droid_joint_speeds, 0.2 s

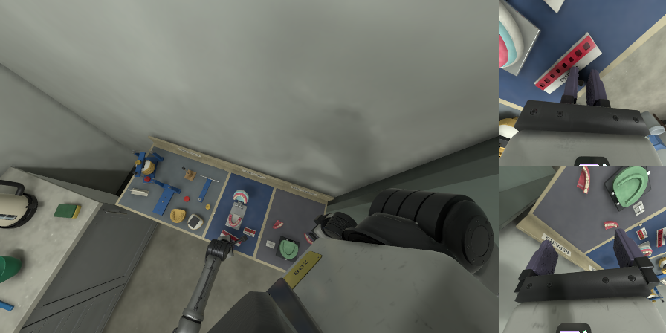R joints -65 10 0 140 4 -74 8, 20 -260 223, 0 0 -100, 0 100 0, 94. L joints 1 23 -60 87 23 -63 -65, 212 89 20, -8 -15 -99, -88 48 0, 17. Torso joints 688. Base. Camera 202 -36 961, 27 -23 -94, -65 -76 0

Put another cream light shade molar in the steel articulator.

[0.00, 0.00, 0.00, 0.00, 0.00, 0.00, 0.00, 0.00, 0.00, -0.01, 0.00, -0.02, 0.00, 0.01, 0.00, 1.00, 0.000, 0.000, 0.000, 0.00]
